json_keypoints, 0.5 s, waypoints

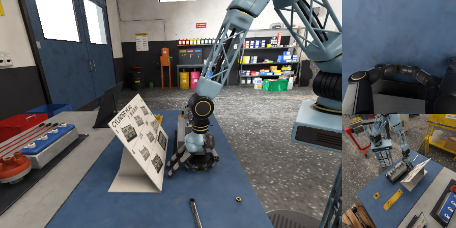R 453 403 4, 0 0 -100, 71 70 0, 7, tips 0 -18 157, 30 123 158, 0 12 159, -30 123 159. Base. Camera 149 944 465, 60 -73 -33, -78 -62 -3
{"arm": {"points": [453.0, 403.1, 123.7, 443.2, 394.0, 3.7, 462.7, 413.0, 3.8], "thumb": [0.0, -18.1, 157.3], "index": [30.3, 123.3, 158.3], "middle": [0.0, 12.4, 159.4], "ring": [-30.3, 122.7, 158.6]}, "base": [0.0, 0.0, 0.000]}

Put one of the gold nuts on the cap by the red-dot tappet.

{"arm": {"points": [452.7, 402.6, 155.5, 445.5, 396.0, 35.5, 459.8, 410.0, 35.6], "thumb": [0.0, -15.0, 156.6], "index": [30.3, 108.3, 169.5], "middle": [0.0, 7.8, 157.9], "ring": [-30.3, 108.0, 169.6]}}
